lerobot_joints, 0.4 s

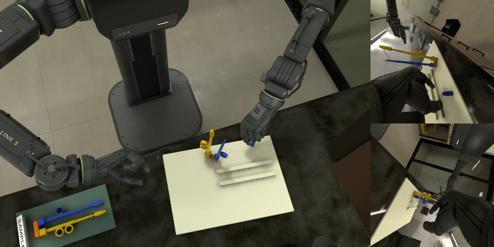R joints 112 55 -126 97 1 45 13, 542 -130 139, 63 62 -46, -69 73 4, 10, tips 13 23 104, 13 56 106, 5 36 62, -8 34 56, -18 33 50. L joints 85 66 -90 116 85 -41 -40, 521 192 61, 47 8 -88, -16 99 0, 18, tips 13 -18 104, 13 -61 106, 6 -36 62, -8 -34 55, -18 -33 50. Torso joints 656. Base. Camera 764 -100 898, -38 14 -91, 32 95 0
{"right_j1.pos": 112.3, "right_j2.pos": 54.9, "right_j3.pos": -125.8, "right_j4.pos": 96.9, "right_j5.pos": 0.8, "right_j6.pos": 45.3, "right_j7.pos": 12.9, "right_grip.pos": 12, "right_thumb_x.pos": 12.6, "right_thumb_y.pos": 23.4, "right_thumb_z.pos": 104.3, "right_index_x.pos": 12.8, "right_index_y.pos": 55.6, "right_index_z.pos": 105.6, "right_middle_x.pos": 5.5, "right_middle_y.pos": 36.3, "right_middle_z.pos": 62.5, "right_ring_x.pos": -8.2, "right_ring_y.pos": 34.1, "right_ring_z.pos": 55.7, "right_little_x.pos": -18.3, "right_little_y.pos": 33.2, "right_little_z.pos": 49.6, "left_j1.pos": 85.1, "left_j2.pos": 66.0, "left_j3.pos": -90.2, "left_j4.pos": 115.6, "left_j5.pos": 84.6, "left_j6.pos": -41.3, "left_j7.pos": -39.9, "left_grip.pos": 23, "left_thumb_x.pos": 13.0, "left_thumb_y.pos": -17.6, "left_thumb_z.pos": 104.4, "left_index_x.pos": 13.2, "left_index_y.pos": -60.8, "left_index_z.pos": 105.6, "left_middle_x.pos": 5.7, "left_middle_y.pos": -36.2, "left_middle_z.pos": 61.9, "left_ring_x.pos": -8.4, "left_ring_y.pos": -34.3, "left_ring_z.pos": 55.4, "left_little_x.pos": -17.9, "left_little_y.pos": -33.0, "left_little_z.pos": 50.0, "t1.pos": 656.1, "forward.pos": 0.0, "left.pos": 0.0, "turn_left.pos": 0.0}

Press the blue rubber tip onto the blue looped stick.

{"right_j1.pos": 112.3, "right_j2.pos": 54.9, "right_j3.pos": -125.8, "right_j4.pos": 96.9, "right_j5.pos": 0.8, "right_j6.pos": 45.3, "right_j7.pos": 12.9, "right_grip.pos": 13, "right_thumb_x.pos": 12.4, "right_thumb_y.pos": 23.9, "right_thumb_z.pos": 104.3, "right_index_x.pos": 12.7, "right_index_y.pos": 55.5, "right_index_z.pos": 105.6, "right_middle_x.pos": 5.5, "right_middle_y.pos": 36.2, "right_middle_z.pos": 62.5, "right_ring_x.pos": -8.3, "right_ring_y.pos": 33.8, "right_ring_z.pos": 54.9, "right_little_x.pos": -18.1, "right_little_y.pos": 33.2, "right_little_z.pos": 49.6, "left_j1.pos": 83.2, "left_j2.pos": 65.9, "left_j3.pos": -91.1, "left_j4.pos": 115.3, "left_j5.pos": 82.7, "left_j6.pos": -39.3, "left_j7.pos": -39.7, "left_grip.pos": 15, "left_thumb_x.pos": 13.0, "left_thumb_y.pos": -22.6, "left_thumb_z.pos": 104.4, "left_index_x.pos": 13.2, "left_index_y.pos": -54.8, "left_index_z.pos": 105.6, "left_middle_x.pos": 5.7, "left_middle_y.pos": -36.6, "left_middle_z.pos": 61.4, "left_ring_x.pos": -8.4, "left_ring_y.pos": -34.2, "left_ring_z.pos": 55.5, "left_little_x.pos": -17.7, "left_little_y.pos": -33.1, "left_little_z.pos": 50.0, "t1.pos": 656.0, "forward.pos": 0.0, "left.pos": -0.1, "turn_left.pos": 0.0}
